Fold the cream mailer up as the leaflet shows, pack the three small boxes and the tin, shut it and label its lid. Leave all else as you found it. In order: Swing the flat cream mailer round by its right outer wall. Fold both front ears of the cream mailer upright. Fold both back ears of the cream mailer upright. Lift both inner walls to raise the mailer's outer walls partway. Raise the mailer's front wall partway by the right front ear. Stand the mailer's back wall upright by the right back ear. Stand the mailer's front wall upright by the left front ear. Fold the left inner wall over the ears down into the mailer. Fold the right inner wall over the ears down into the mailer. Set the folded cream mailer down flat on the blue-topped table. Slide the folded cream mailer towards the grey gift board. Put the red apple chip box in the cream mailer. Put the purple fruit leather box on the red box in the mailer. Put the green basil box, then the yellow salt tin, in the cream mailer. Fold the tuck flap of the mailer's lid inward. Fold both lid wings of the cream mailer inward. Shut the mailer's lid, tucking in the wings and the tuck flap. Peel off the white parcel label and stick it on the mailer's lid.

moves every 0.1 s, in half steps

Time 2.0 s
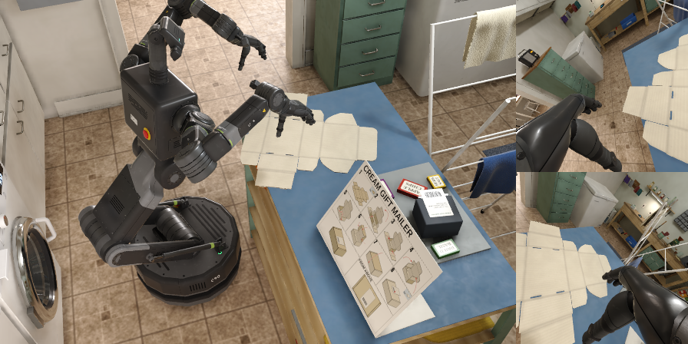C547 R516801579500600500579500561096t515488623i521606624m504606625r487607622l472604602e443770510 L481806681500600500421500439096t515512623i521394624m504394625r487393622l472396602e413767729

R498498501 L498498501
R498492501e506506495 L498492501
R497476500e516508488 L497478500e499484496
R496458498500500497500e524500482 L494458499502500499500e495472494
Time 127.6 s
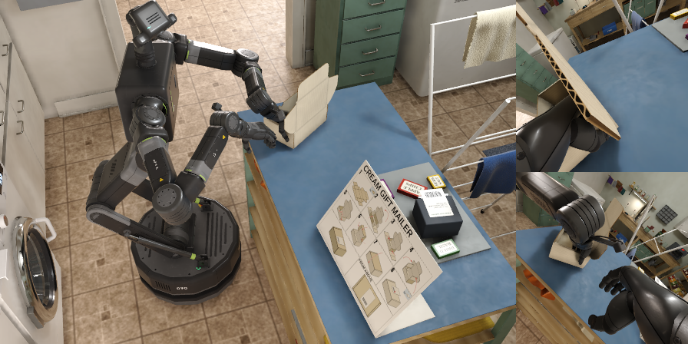C547 R486816572506599509586491549054t515513625i521581625m504581625r488581621l472584609e426791489 L515845611507598481420494441004t516462623i521441625m504444625r488447622l472445609e473808682

hold
hold
Lt500492498i500505499m500502499
L497496502500500500500t500501500i501500500m500501500r500500501
Li500499500m500499500r500499500l500499500
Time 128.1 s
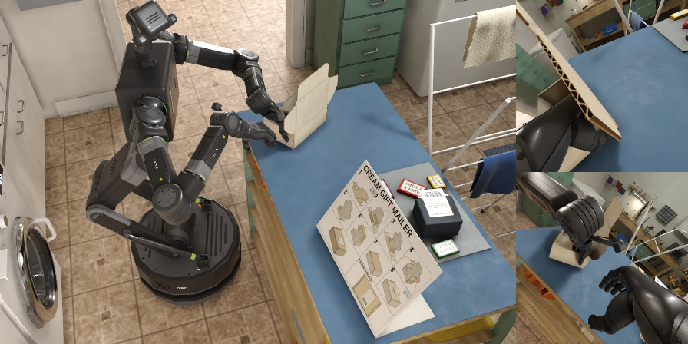C547 R486816572506599509586490549054t515513625i521581625m504581625r488581621l472584609e426791489 L515845611508598481420494441007t516464624i521440625m504444625r487447622l472445609e473808682

Lt500501500i500498500m500498500r500498500l500498500
L498498501t500501500i499498500m500497500r500497499l500497500
Lt500502500i500497500m500497500r500496500l500496500
Lt500510500i500492500m500490500r500489500l500489500
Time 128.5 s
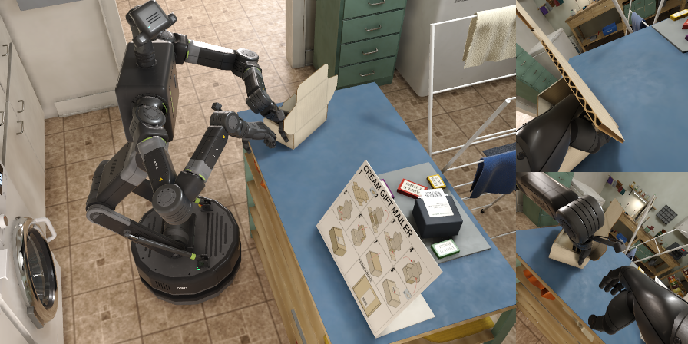C547 R486816572506599509586490549054t515513625i521581625m504581625r488581621l472584609e426791489 L515845611508598481420494441012t516466624i521437625m504441625r488444621l472441609e473808682

Lt499512500i500490500m500488500r500484500l500489500
Li500493500r500487500
Lr500492500l500492500
Lm500498500
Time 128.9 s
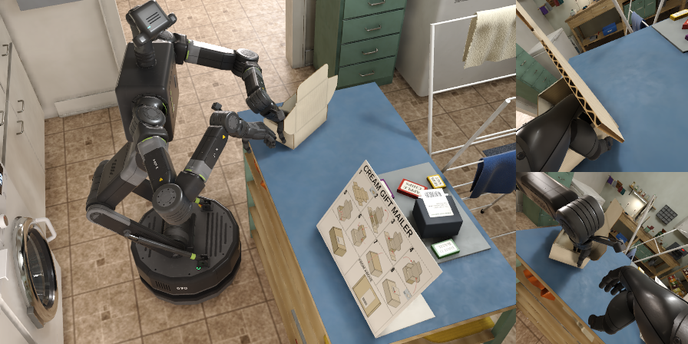C547 R486816572506599509586490549054t515513625i521581625m504581625r488581621l472584609e426791489 L515845611508598480420494441032t515477624i521429625m504429625r487429622l472429610e473808682

Lt500501501
L496494505t500505501i500495500m500495500r500495500l500494500
L490486510t500505500m500495500r500495500e503486508
L485472514e509466515
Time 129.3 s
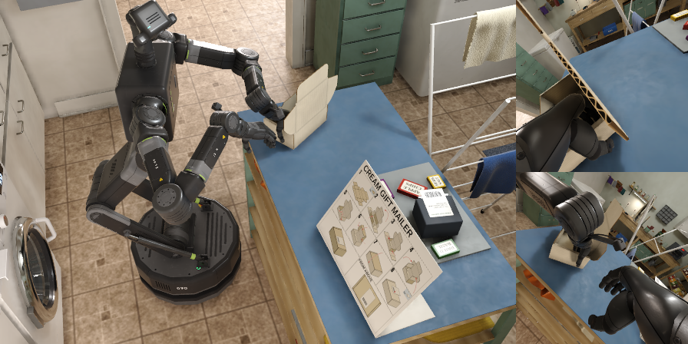C547 R486816572506599509586490549054t515513625i521581625m504581625r488581621l472584609e426791489 L514844612508598481420494441040t515480625i521425625m504425625r487425622l472423610e474808683

L481454517e515444519
L481438517t500501500e515428519
L479424516e513414517
L479424529502510499500e506406538
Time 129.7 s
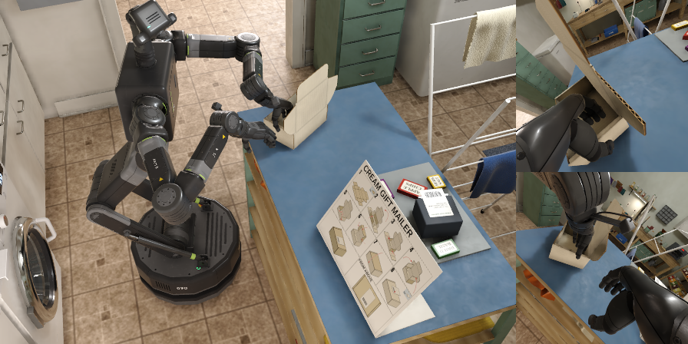C547 R486816572506599509586490549054t515513625i521581625m504581625r488581621l472584609e426791489 L511832615508598480420495441043t515482624i521424625m504424625r487423622l472422610e476794687

L477430553505528496500e493402573
R497498525500496500500t500505500i500495500m500495500r500496500l500495500 L475440579506542495500e476424607
R492498569500488500500t500508499i500496500m500498500e562516528 L473452596509552495500e456456627
R490502606501482502500t500502500i500498500r500498500l500498500 L473466609509556495500e437480644
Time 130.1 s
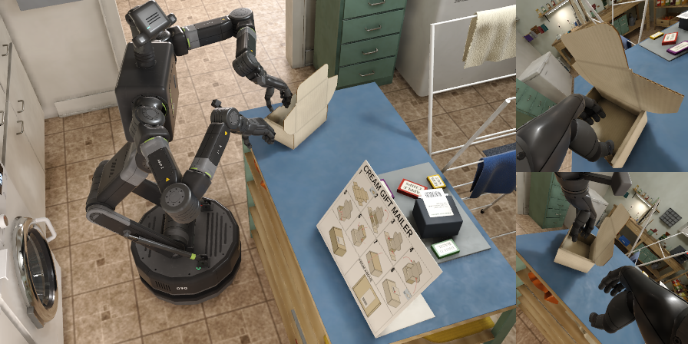C547 R486816580505599509584491554045t515518624i521577625m504578625r488578621l472580609e431793492 L505819632506598484405501469044t515483624i521424625m504424625r487423622l472422610e472779707

R492502624501480502500t500503500i500498500m500499500r500498500l500499500 L473476616508558494500e415492651
R496506626501480502500t501511498i500493499m500496499 L470488619508556494500e397504642
R503508626503478500500t500502500i500499500m499500500 L469490620510558493500e378512634
R521514615503478500500t500498500m500499500 L470490619510558493500e363510620
